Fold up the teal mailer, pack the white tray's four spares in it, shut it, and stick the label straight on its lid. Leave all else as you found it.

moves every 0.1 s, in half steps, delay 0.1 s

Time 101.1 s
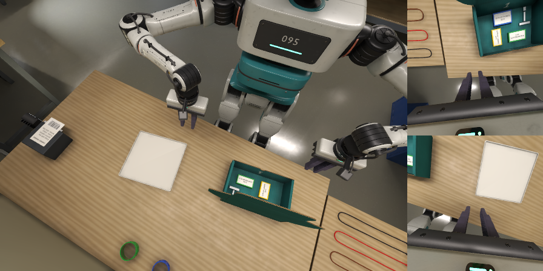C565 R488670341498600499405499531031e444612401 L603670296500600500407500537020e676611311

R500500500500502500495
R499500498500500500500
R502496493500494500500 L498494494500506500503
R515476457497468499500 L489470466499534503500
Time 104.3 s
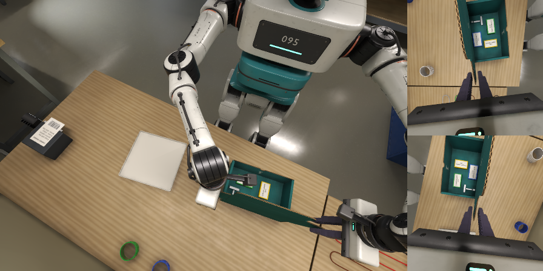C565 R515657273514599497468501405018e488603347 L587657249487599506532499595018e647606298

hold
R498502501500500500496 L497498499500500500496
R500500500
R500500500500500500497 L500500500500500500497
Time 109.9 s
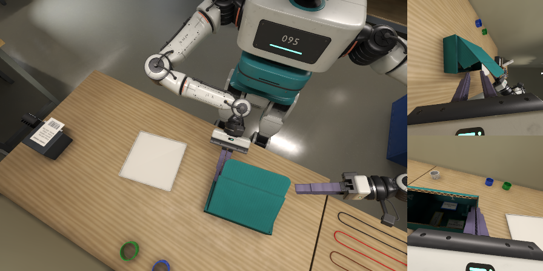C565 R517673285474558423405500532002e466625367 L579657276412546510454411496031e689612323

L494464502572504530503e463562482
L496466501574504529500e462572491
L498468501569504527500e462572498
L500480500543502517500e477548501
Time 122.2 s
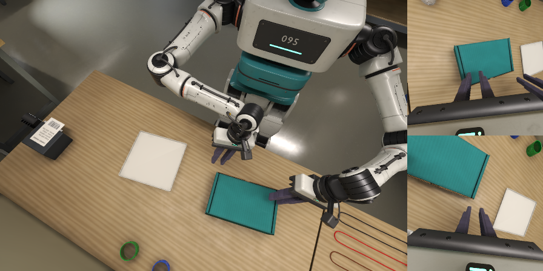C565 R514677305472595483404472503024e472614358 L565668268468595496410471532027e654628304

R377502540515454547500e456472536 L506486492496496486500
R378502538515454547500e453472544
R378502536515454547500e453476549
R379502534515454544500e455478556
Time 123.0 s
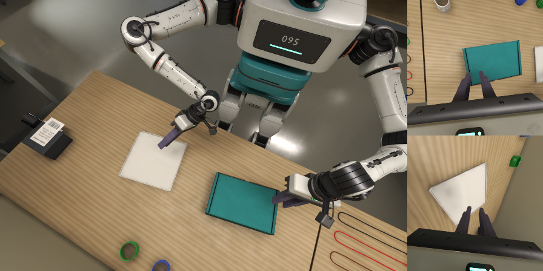C565 R461678321432564464465429439027e451604381 L566665266479597492406483530027e646623300

R392504534526456543500e461520614
R397504536539462544500e472528610 Le506494500
R399502535553466545500e486520585
R403502534559468545500e492506569
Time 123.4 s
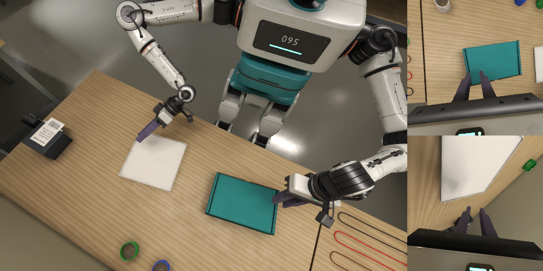C565 R437679329426551456510443418027e443606404 L566665266479597492406483530027e646622300

R405504535560468543500e496504560
R405504535562468545500e499504554
R405504535561470546500e500502547
R405504532559470545500e502506544
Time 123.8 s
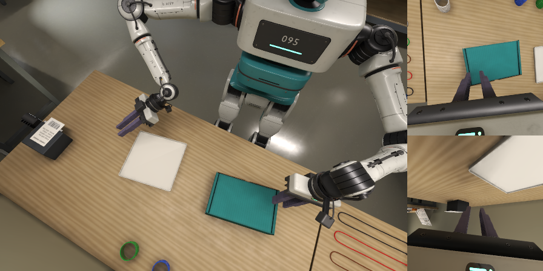C565 R415680336420544459543494410027e442607418 L566665266479597492406483530027e646622300

R405504532560468543500
R406504533562468545500
R408502532562468545500
R406502530560470543500
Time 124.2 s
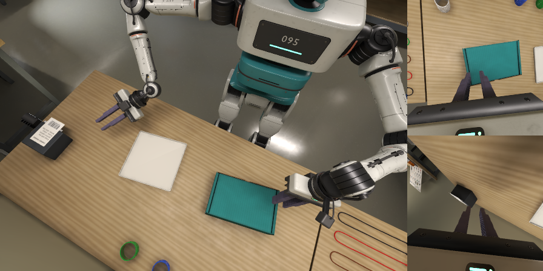C565 R394681344416535458555549432027e442607427 L566665266479597492406483530027e646622300

R406504530559470545503
R409506530560468543500e504506517
R409504530560470543500e504510514
R409504533560470543500e502508504
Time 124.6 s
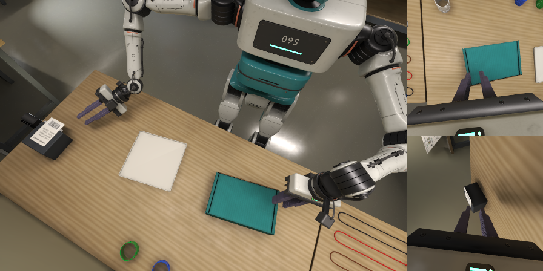C565 R373681350416527453542588477030e443607431 L566665266479597492406483530027e646622300

R416504528556470539500e500508494
R449504517535482524500e500506494
R485502506
hold
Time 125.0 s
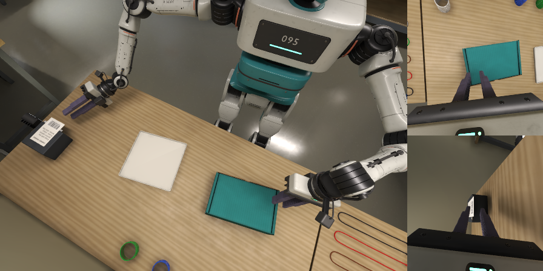C565 R359682355419524447520597514030e443609431 L566665266479597492406483530027e646622300

hold
R482502487
R467506474499502502500
R465506470
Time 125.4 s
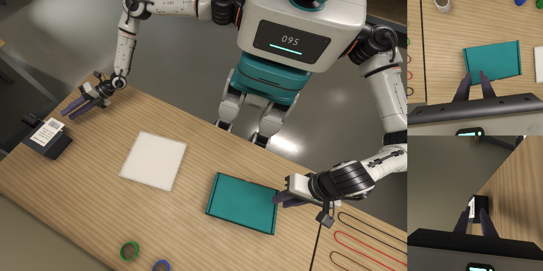C565 R356682353418524447520597513030e443610429 L566665266479597492406483530027e646622300

R468506476
R473504482
R478504486
R486500491
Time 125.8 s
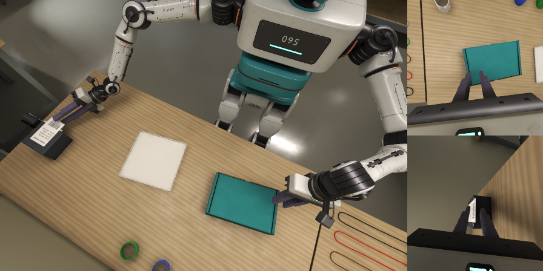C565 R350684348418523448520597513030e443614421 L566665266479597492406483530027e646622300

hold
hold
R500500500500502500470
hold
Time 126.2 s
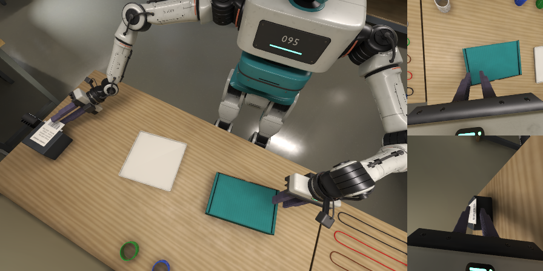C565 R349684348418524448520597513030e443614419 L566665266479597492406483530027e646622300

R500500500
hold
hold
hold
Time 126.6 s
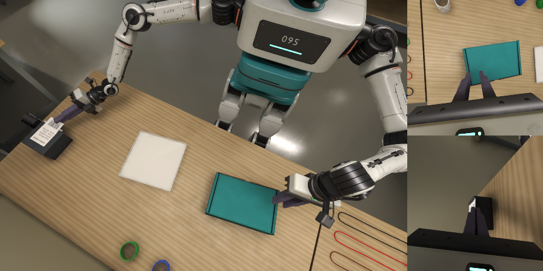C565 R349683348417523448519597513002e443614419 L566665266479597492406483530027e646622300

R502502501
R502486501
R503466505
R507452514498500496500
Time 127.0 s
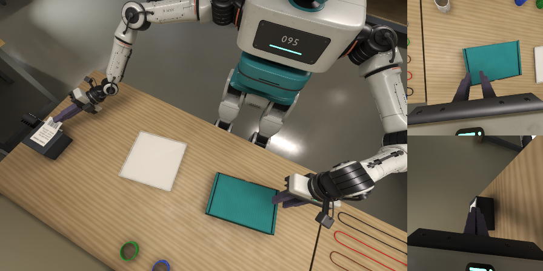C565 R348681347417523448519597513001e443614419 L566665266479598492406483530027e646622300

R510442522
R515444526
R515450529
R510468519
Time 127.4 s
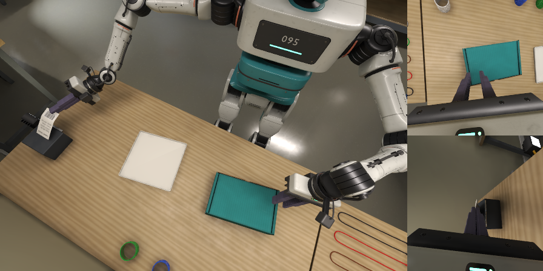C565 R351670353418524449520597513000e443607432 L566665266479597492406483530027e646622300

R503488505
hold
hold
hold
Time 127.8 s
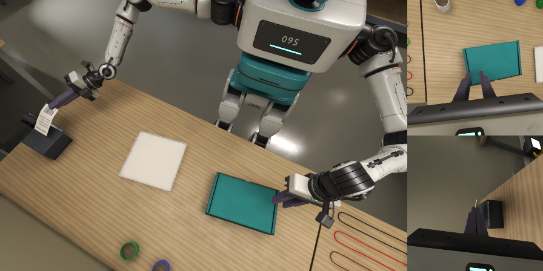C565 R352667354418524448520597513000e444605437 L566665266479597492406483530027e646622300

hold
R499502502
hold
R499500502
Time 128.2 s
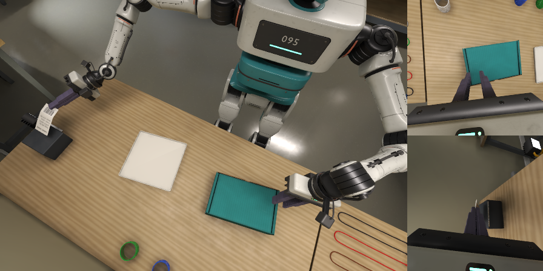C565 R352667355418524448520597512000e444605437 L566665266479597492406483530027e646622300

hold
hold
R548498475500486500500
R595498450500472503500
R613496441500466503500
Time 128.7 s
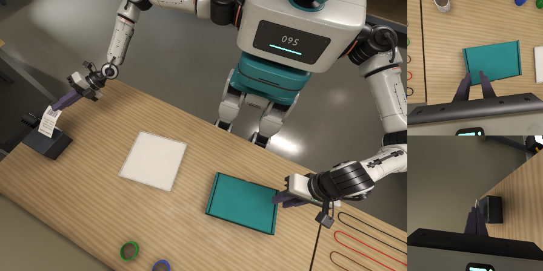C565 R359667351422524443519597514000e445605438 L566665266479597492406483530027e646622300

R614496439500466503500
R614498439500466503500
R614496439499466504500
R616496441499466502500
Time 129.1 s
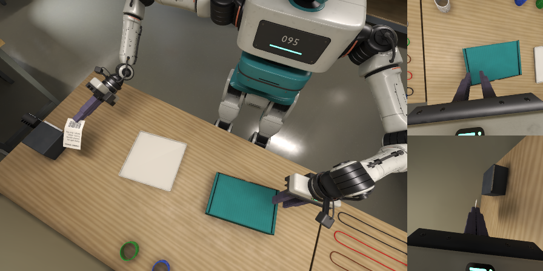C565 R384666338438522425512597518000e446604443 L566665266479597492406483530027e646622300

R614498442499466502500
R613498444500466503500
R614498442500466503500
R616496444500466503500
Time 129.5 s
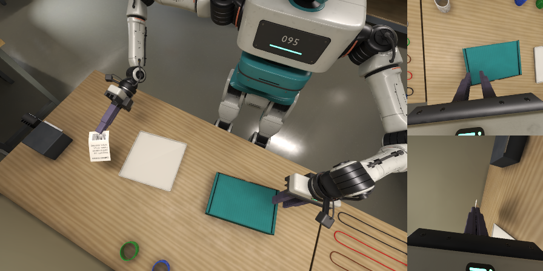C565 R409665325458521412506598521000e446604443 L566665266479597492406483530027e646622300

R617498445500466503500
R615496445500466503500e491504471
R615498445499466502500e489504464
R616496446499466502500e489504457
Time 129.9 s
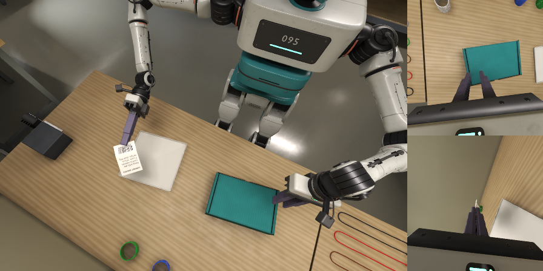C565 R435665313481520404498598521000e445605439 L566665266479597492406483530027e646622300

R615498448500466503500e491504455
R615496448500466503500e491504448
R616498449500466503500
R616498449500466503500
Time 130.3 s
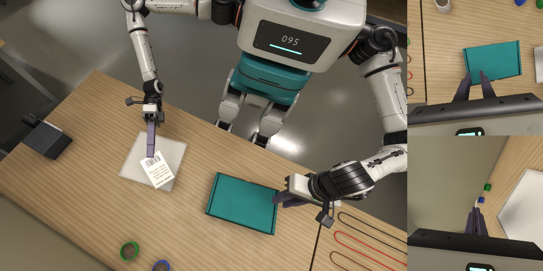C565 R461664301506520402491598519000e443606428 L566665266479597492406483530027e646622300

R615498451500468503500
R614498452500468503500
R614498452500466503500e505500423
R614496452500466503500e511498413
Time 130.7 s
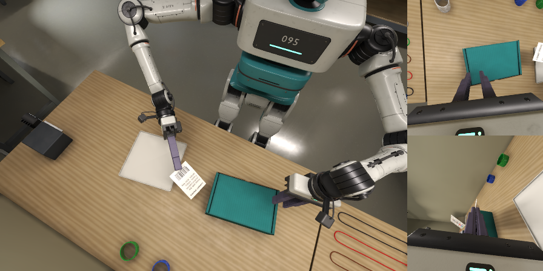C565 R486664290530520407484597516000e442609414 L566665266479597492406483530027e646622300

R615498451500466503500e518498408
R615500454500468503500e525496406
R613496454500468503500e533486402
R613496454500468503500e544474396
